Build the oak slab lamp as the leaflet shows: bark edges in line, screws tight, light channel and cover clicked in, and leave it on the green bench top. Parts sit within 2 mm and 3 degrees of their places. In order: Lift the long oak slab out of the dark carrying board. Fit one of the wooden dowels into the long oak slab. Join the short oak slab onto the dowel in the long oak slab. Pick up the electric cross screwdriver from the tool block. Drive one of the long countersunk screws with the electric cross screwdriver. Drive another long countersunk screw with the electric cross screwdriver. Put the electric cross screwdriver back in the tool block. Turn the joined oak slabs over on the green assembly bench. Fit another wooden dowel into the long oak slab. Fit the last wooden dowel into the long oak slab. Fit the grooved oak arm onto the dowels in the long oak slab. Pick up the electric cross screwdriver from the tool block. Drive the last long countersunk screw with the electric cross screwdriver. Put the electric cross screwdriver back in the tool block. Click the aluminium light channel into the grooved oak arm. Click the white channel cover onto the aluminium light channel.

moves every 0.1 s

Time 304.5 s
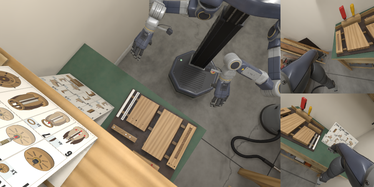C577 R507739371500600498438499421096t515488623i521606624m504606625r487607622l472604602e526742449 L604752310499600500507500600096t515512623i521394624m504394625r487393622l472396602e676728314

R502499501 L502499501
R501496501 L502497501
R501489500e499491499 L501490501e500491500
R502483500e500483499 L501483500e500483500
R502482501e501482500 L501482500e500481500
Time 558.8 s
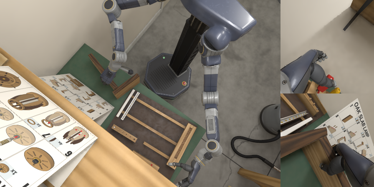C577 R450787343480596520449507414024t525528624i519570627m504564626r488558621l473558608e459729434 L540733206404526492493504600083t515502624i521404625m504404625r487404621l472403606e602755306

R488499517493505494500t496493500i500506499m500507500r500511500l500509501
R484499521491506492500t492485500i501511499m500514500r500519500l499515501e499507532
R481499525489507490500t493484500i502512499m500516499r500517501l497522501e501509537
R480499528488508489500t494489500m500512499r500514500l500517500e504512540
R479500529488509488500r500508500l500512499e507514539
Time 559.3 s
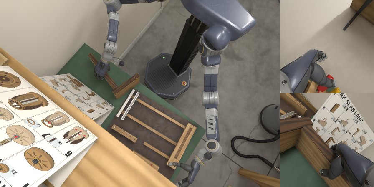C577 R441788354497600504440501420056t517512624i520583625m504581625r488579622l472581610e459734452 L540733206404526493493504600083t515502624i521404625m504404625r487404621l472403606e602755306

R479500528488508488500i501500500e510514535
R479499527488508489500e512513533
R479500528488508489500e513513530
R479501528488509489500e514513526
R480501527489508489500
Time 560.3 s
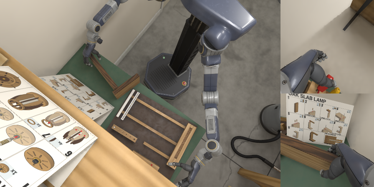C577 R424788375527590467422500437057t515511624i521583625m504583625r488583622l472586609e471746476 L540733207404526492493504600083t515502624i521404625m504404625r487404621l472403606e602755306

hold
R501500501
hold
Rt500505500i500495500m500495500r500495500l500494500
hold
Rt500505500i500495500m500495500r500495500l500494500
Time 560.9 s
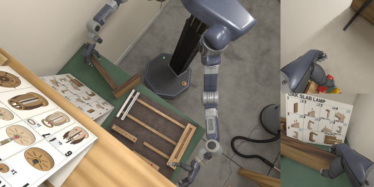C577 R424788375527590467422500437049t515515624i521578625m504579625r488579622l472580609e471746476 L540733206404526492493504600083t515502624i521404625m504404625r487404621l472403606e602755306

Rt500504500i500495500m500495500r500495500l500494500
R500499501t500504500i500495500m500495500r500495500l500494500
Rt500504500i500495500m500495500r500495500l500494500
Rt500504500i500495500m500495500r500495500l500494500
Rt500504500i500495500m500495500r500495500l500495500
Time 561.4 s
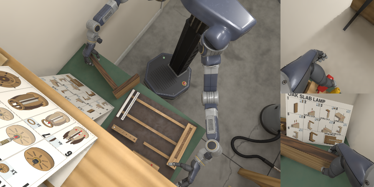C577 R424788375527590467422500437036t515520624i521571625m504572625r488572622l472571609e471746476 L540733206404526492493504600083t515502624i521404625m504404625r487404621l472403606e602755306

Rt500504500i500495500m500495500r500495500l500495500
Rt500504500i500495500m500495500r500495500l500495500
Rt500504500i500495500m500495500r500495500l500495500
Rt500504500i500495500m500495500r500495500l500495500
Rt500504500i500499500m500495500r500495500l500495500
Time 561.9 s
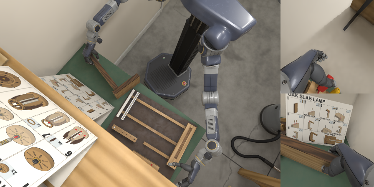C577 R424788375527590467422500437026t515524624i521565626m504565625r488565622l472564609e471746476 L540733206404526492493504600083t515502624i521404625m504404625r487404621l472403606e602755306

Rt500509498i500495498m500499499r500498499l500498500
Rt502528490i499487495m501495497r500496499
Rt505543480i499479491m501491495r500494498l501498500
R501497501t506545477i499477490m501489495
R501494500t506545477i499475490m500487495r501493498l501497499
R501488499l501496499
R501480499500501500500
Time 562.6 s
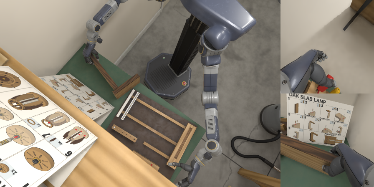C577 R424786375527590467423500437022t514527624i516563625m503564625r488564622l472563609e471745476 L540733206404526492493504600083t515502624i521404625m504404625r487404621l472403606e602755306

R502473500m501488495l501497499e492485501
R502468500e490482501
R502466499e491483500
R503466497t507546476l499499500e491484498
R504464496e491484497
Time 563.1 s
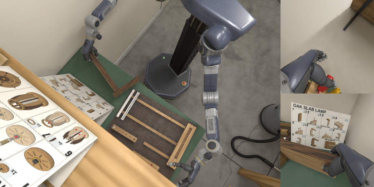C577 R426772373526591467422500437022t514526624i516563625m503563624r488563621l473562609e467738477 L540733206404526492493505600083t515502624i521404625m504404625r487404621l472403606e603755306

R505465496e491484496
R506466495e491484495
R508468494e491484494
R509468493e492485494
R510469492i504474489m501490496r500495498l499499500e492484492
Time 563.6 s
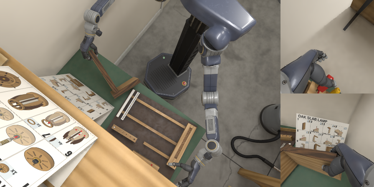C577 R430757369526591468422500437021t515527624i516563625m503563624r488562621l472561609e463730475 L540733206404526492493504600083t515502624i521404625m504404625r487404621l472403606e603755306

R509471492t505545476l501498500e492484491
R509474493e493486492
R507479496i498476489r500497499l501498500e495489494
R505484498e496491494
R503490500e498496497
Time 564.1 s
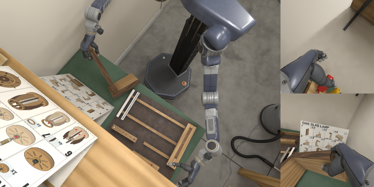C577 R434746364526591467422500437021t516527624i517564625m504563624r487562621l472560609e460723472 L540733206404526492493504600083t515502624i521404625m504404625r487404621l472403606e603755306

Rt504545476i503474488e499499498
R500497502
Ri504472488
hold
hold
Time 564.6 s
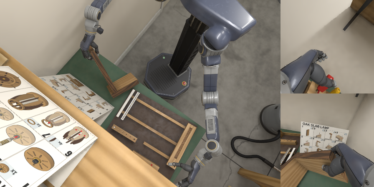C577 R434745364526591467422500438021t516527624i520564625m504563624r488562621l473560609e460723471 L540733206404526492493504600083t515502624i521404625m504404625r487404621l472403606e602755306

R501497502i500474489l499500500
R502495500
R504492497
R506487495
R509482494
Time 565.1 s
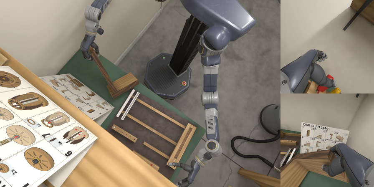C577 R435743362526591467422500438022t516527624i522564626m504563624r488562621l472560609e459722470 L540733206404526492493504600083t515502624i521404625m504404625r487404621l472403606e603755306

R512478492
R513476491e495485490
R512477492499502500500e495483489
R509478494499505500500e496485491
R507482496499509499500t505545477i497476490l502498499e497489493
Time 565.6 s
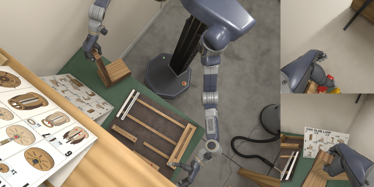C577 R441734357524591467419500441022t513527624i523564626m504564625r487563621l471562609e457715465 L540733206404526492493504600083t515502624i521404625m504404625r487404621l472403606e603755306

R505486497498513499500e498489494
R504491499499516499500i499476489m501489496l501495499e497489493
R503494500500517499500t510545477i501474489l501497499e497489491 Le499503497
R502496500500517499500e497487489
R500494500500518500500t510546476i493482492m500490496l500496499
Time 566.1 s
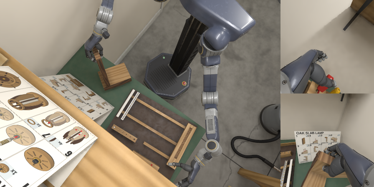C577 R442732355515590460406500466021t512525624i532559625m505563625r487564622l472564609e456709461 L540733206404526492493504600083t515502624i521404625m504404625r487404621l472403606e603756306

R499496502501518500500i489487495l500495499
R498495502501518500500t510548475i490485494
R499494501500518500500t510546476i494478491
R500494500500518500500i496474488m501488495
R500495500500516499500
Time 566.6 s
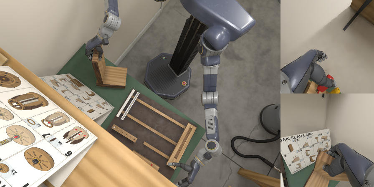C577 R440732354500591458400499499022t513527624i518565626m504564625r487563621l472561609e455704452 L540733206404526492493504600083t515502624i521404625m504404625r487404621l472403606e603756306

R500495500500513499500t510545476i501473488e500492483
R500495501500509499500e500494489
R500495502500506500500e500496493
Ri492479491m500490496e500500495
Ri489482492l501496499e500499499
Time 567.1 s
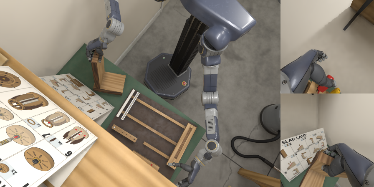C577 R439732353493591458401499515022t515525624i530561625m505563625r488563621l472562609e455702447 L540733206404526492493504600083t515502624i521404625m504404625r487404621l472403606e603755306

R502495503500500499500
Rt509546475i495477490
Ri498474489l501499500
hold
R503496504499498499500
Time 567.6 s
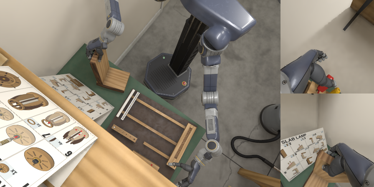C577 R440732354493591459401499515022t515527624i521564625m504563625r487562621l473560609e455702446 L540733206404526492493504600083t515502624i521404625m504404625r487404621l472403606e603755306

R506498506499496499500
R507501506500496499500
R505502504501497498500
R501503499502498497500
R496502494503500497500e500499490
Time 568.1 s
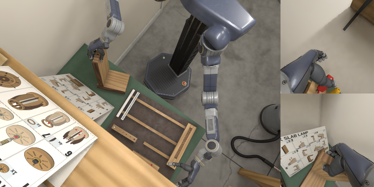C577 R441735354497591459400501509022t515527624i522565625m504564625r487562621l473560609e455704448 L540733206404526492493504600083t515502624i521404625m504404625r487404621l472403606e603755306

R494501491504500497500t509545476l499499500e501495484
R493501491504500497500e501497484
R494501491503500497500e501499485
R494502492503500497500e501500486
R495501493503500497500e502498485
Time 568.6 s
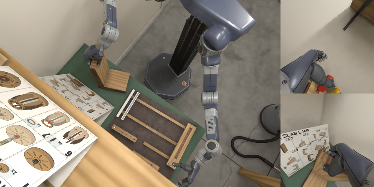C577 R437738348502594467401505509022t515527624i522565625m504564625r488562621l473560609e455703440 L540733206404526492493504600083t515502624i521404625m504404625r487404621l472403606e602755307

R497501495502501497500e502498487
R498499499e501500492
Re500501498
hold
hold
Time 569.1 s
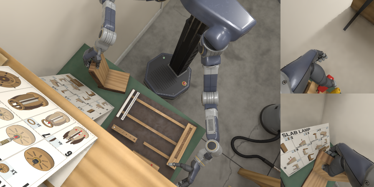C577 R436739346503595469401507510022t516527624i522565625m504564625r488562621l473560609e456703437 L540733206404526492493504600083t515502624i521404625m504404625r487404621l472403606e603755306

R501498503
R501501502500500500500t505534486i498481493m500492497r500498500
R501500501t501510497i499494498m500498499r500499500
R501497502499500499500t500499500i500501500m500501500r500501500l500501500
R501494503t500498500i501502500m500502500r500502500l500503500
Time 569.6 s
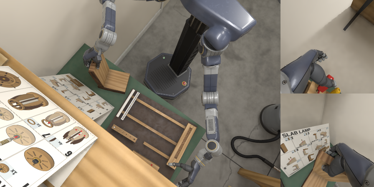C577 R436739346503595468401506509025t516526624i521566626m504565625r487563621l473560609e456703437 L540733206404526492493504600083t515502624i521404625m504404625r487404621l472403606e603755306

R501490503t500497500i501503500m500503500r500504500l500504500
R501483503500500499500t500496500i500504500m500504500r500505500l500506500
R501478503t499488500i500512500m500512500r500512500l500516500e501488499
R501474506498500499500t499488500i499512500m500513500r500513500l500516500e501486503
R501472511496500499500t499492500r500512500l500512500e500489511
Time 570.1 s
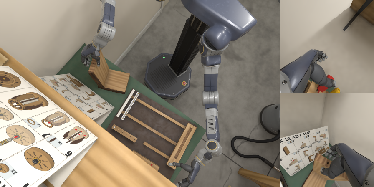C577 R436729347504594467401508509047t516515624i522577626m504576625r487575621l473575609e456699438 L540733206404526492493504600083t515502624i521404625m504404625r487404621l472403606e602755306

R502473520493501499500i499503500r500506500l500507500
R503476528489501500500l500504500
R504485536486501501500t500501500
R505493539484501501500
R506502538483501503500e506528553
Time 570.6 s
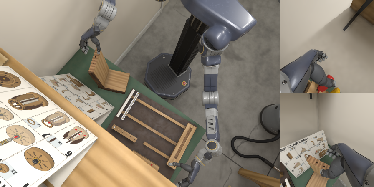C577 R438719361503585448401509509052t515513624i521580626m504580625r487580621l473582609e455703458 L540733207404526493493504600083t515502624i521404625m504404625r487404621l472403606e602755306

R507510535483501504500e512533553
R508517531484502505500
R508522526484502506500
R508524522484502506500
R507525518483503505500
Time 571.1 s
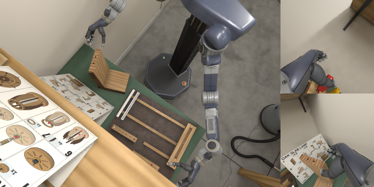C577 R441728375493565424401502511052t515513624i521580626m504580625r487580621l473583609e465726483 L540733207404526493493504600083t515502624i521404625m504404625r487404621l472403606e602755306

R507525515483504504500e537553524
R507524512484504504500
R506522509484504504500
R505520507484504503500
R504517505486504502500
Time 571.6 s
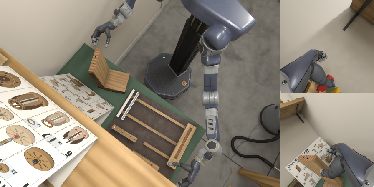C577 R444739380483537409402500518052t515513624i521580626m504580625r487580621l473583609e490755492 L540733207404526492493505600083t515502624i521404625m504404625r487404621l472403606e602755306

R504513504488504502500e542531495
R503509503492503502500e530520496
R501506502495502501500
R500503502
R500501502499500500500
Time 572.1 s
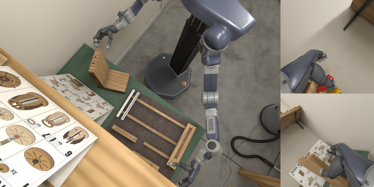C577 R445743381478524405403500523052t515513624i521580626m504580625r487580621l473583609e505766490 L540733206404526492493504600083t515502624i521404625m504404625r487404621l472403606e602755306

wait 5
R500500502
hold
hold
R500500501
R500500498
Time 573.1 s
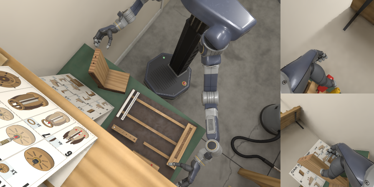C577 R444743381478524405403500522052t515513624i521580626m504580625r487580621l473583609e505766490 L540733206404526492493504600083t515502624i521404625m504404625r487404621l472403606e602755306

R499501495
R498502491
R497502487
R496503483
R496504480500500500500
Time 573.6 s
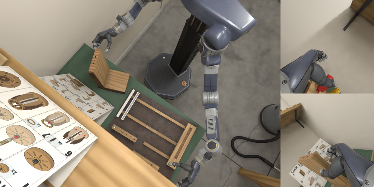C577 R443745375479524405402500522052t515513624i521580626m504580625r487580621l473583609e502768483 L540733206404526492493504600083t515502624i521404625m504404625r487404621l472403606e602755306

R496505480
R496505481e487502482
R495504482500500500500e486500484
R495504482
R497504484
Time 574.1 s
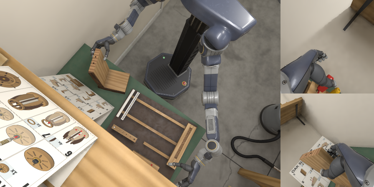C577 R440747363479524405402500522052t515513624i521580626m504580625r487580621l473583609e496770473 L540733206404526492493504600083t515502624i521404625m504404625r487404621l472403606e602755306

R498503488
R498501492
R499501496
R500500499
hold
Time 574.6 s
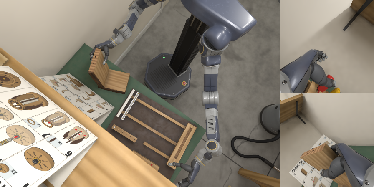C577 R439749358479524405402500522052t515513624i521580626m504580625r487580621l473583609e494771469 L540733206404526492493504600083t515502624i521404625m504404625r487404621l472403606e602755306

hold
Rt500504500i500495500m500496500r500496500l500495500
Rt500505500m500495500r500495500l500494500
Rt500505500i500495500m500495500r500495500l500494500
Rt500504500i500494500m500495500r500495500l500494500
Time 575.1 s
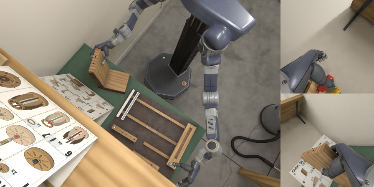C577 R440749358479524405402500522042t515518624i521575626m504575625r487575621l473576609e494771469 L540733206404526492493504600083t515502624i521404625m504404625r487404621l472403606e602755306

Rt500504500i500494500m500495500r500495500l500495500
Rt500504500i500494500m500495500r500495500l500495500
Rt500504500i500494500m500495500r500495500l500495500
Rt500504500i500494500m500495500r500495500l500495500
Rt500504500i500494500m500495500r500495500l500495500
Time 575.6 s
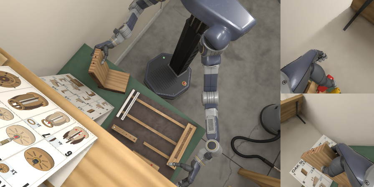C577 R439749358479524405402500522029t515524624i521567626m504568625r487567621l473568609e494771469 L540733206404526492493504600083t515502624i521404625m504404625r487404621l472403606e602755306

Rt500505500i500498499m500495500r500495500l500495500
Rt500505500m500495500r500495500l500495500
Rt500504499i500495499m500499499r500499500l500495500
Rt501515496i500489498m500497498r500498499l500499500
Rt502525492i499484496m500494497r500496499l500499500
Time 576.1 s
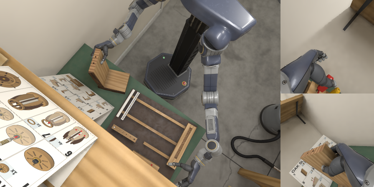C577 R439749358479524405402500522023t516526624i521564626m504565625r487565622l473565609e494771469 L540733206404526492493504600083t515502624i521404625m504404625r487404621l472403606e602755306

Rt502528490i499483494m500492497l500498500
Rt502529490i499482494m500492497
Rr501495499
Rl501497499
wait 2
Lt500501500i500499500m500506500r500501500
Lt500504500i498495500m500526493r500517498l501507503
Lt500508499i496492499m502547471r501546482l504534501
Lt500508499i495493499m502544455r502553457l507556481
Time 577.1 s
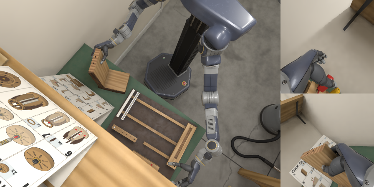C577 R439749358479524405402500522022t515527624i521564626m504564625r488564622l473564609e494771469 L540733206404526492493504600076t515506624i519399625m503432616r487424618l473415610e602755306

Lt500506499i496496499m503525462r502535450l506548456
Lm502507481r501512467l502522454
Lm500502493l500501473
Lm500500495r501500498l501499493
L500499502499500500500t500496501i500509501r501500496l501500497
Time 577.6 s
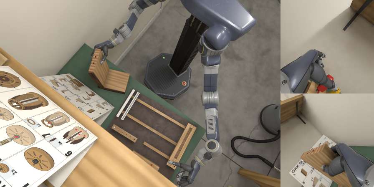C577 R439749358479524405402500522022t515527624i521564626m504564625r488564622l473564609e494771469 L540733206404526492493504600071t515512623i515395624m506457577r490460570l478461562e602755306

L498502505498501500500t500488501i500517501
L495505509496501499500t500484501i500516501r500500497
L490510515493501497500t500487500i500513500
L484515521490501495500t500488500i500514500
L478520526487502493500t500487500i500513500
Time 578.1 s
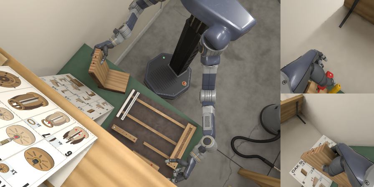C577 R439749358479524405402500522022t515527624i521564626m504564625r488564622l473564609e494771469 L536738212405529491495515599042t515494624i515417625m506456575r490460566l479461560e601761311

L475523530486502491500t500487500i500512500
L473526531487501489500t500489500i500512500
L472527531488500488500t500491500i500511500
L471527530490500487500t500491500i500505500
Ri499483494m501493498r500495498l500498500 L471526529492500485500t500490500i500504500e495511517
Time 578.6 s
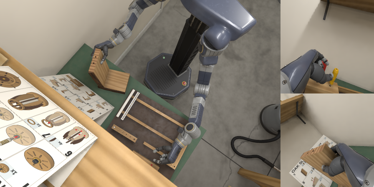C577 R439749358479524405402500522022t515527624i521564626m504564625r488564622l473564609e494771469 L521753227413546484503537593017t515477624i515434625m506456574r490460566l479461560e596772325

L472525527493500484500t500497499i500506499r500500499
L472524525495501484500t501483495i503522493m500500497r500500497l500500498
L472523523497501483500t500497499i500503499m500500499r500500499l500500499
L472522522498501482500t501484496i502511496m500500498r500500499l500499498
L474519520499501482500t499506503i498488504m500500502r500500502l500500501
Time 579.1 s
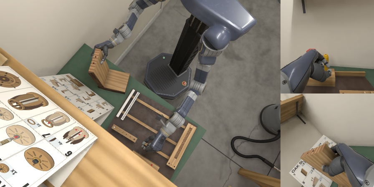C577 R439749358479524405402500522022t515527624i521564626m505564625r487564622l472564609e494771469 L505767240431570480517542589000t516465622i517446623m506456573r490460565l479461558e591775329

L475517518500502483500t500498500i500501500m500500501r500499500l500500501
L475516516501503483500t499508503i498490503m500500502r500500501
L475514515501504483500
L476511514502505483500
L476510513502506483500t500502500
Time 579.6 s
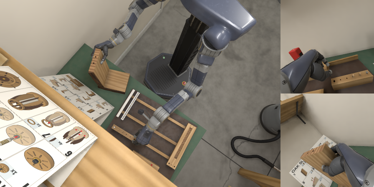C577 R439749358479524405402500522022t515527624i521564626m505564625r487564622l473564609e494771469 L492776249456589485534532588006t515469625i515438625m506456575r490460566l479461559e583770323

L477508512502506484500
L478506512503507484500i500499500e480478478
L478505511503508485500
L479504510503509485500
Rt503529490l501497499 L480504510503509486500
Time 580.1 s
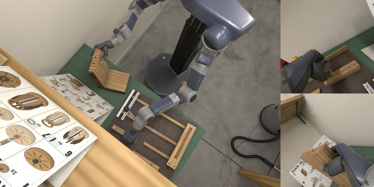C577 R439749358479524405402500522022t515527624i521564626m505564625r487564622l473564609e494771469 L480781255483598495554514583007t515469624i515437625m506456575r490460566l479461559e571759312

L481504509502509488500
L485507507502508490500
L490510505502506493500
L495513504501503496500
L498514502500501498500
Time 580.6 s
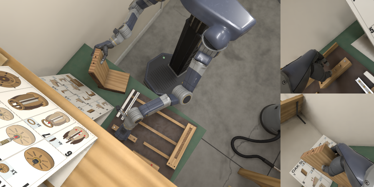C577 R439749358479524405402500522022t516527624i521564626m505564625r487564622l473564609e494771469 L473786258499600500565501576007t515469624i515437625m506456575r490460566l479461559e562751310

L500512501
L501508501
hold
hold
hold
L502500500
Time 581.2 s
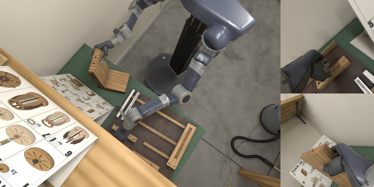C577 R439749358479524405402500522022t516527624i521564626m505564625r487564622l473564609e494771469 L473790258500600499565500576007t515469624i515437625m506456575r490460566l479461559e561752311

Lt500499500
L501502500t500496499i500504499m500500498r500500499l500500499
L501504501t501500500i500499500m500500499r499500500l501500500
L501507501500501500500t500496499i500503499m500500499r500500499l500500499
L502509500m500500497r500499498l500499498
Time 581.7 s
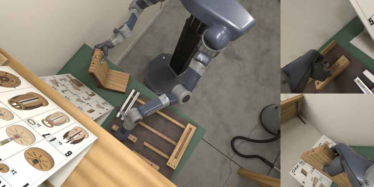C577 R439749358479524405402500522022t516527624i521564626m505564625r487564622l473564609e494771469 L473792258500600499565500576005t515468624i516439625m506456574r490460565l479461559e561753311

L502509500r500500497l500500497
L501508501t500499500i500501500m500500497r500500497l501500497
L501506501m500500497r500499498l501500498
L501504501r500499498
Lt500503501i499497501m500500502r500500502l500500502
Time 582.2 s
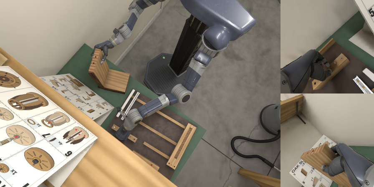C577 R439749358479524405402500522022t516527624i521564626m505564625r487564622l473564609e494771469 L473796258500600500565500576001t515465623i516442624m506456569r490459561l479460555e562754312

Lm500500502r500502503
Lt500503501m500500502
Lm500500502r500500502l500500502
hold
Lm500500502
L502500500m500500502r500499501l500500501
L502500499
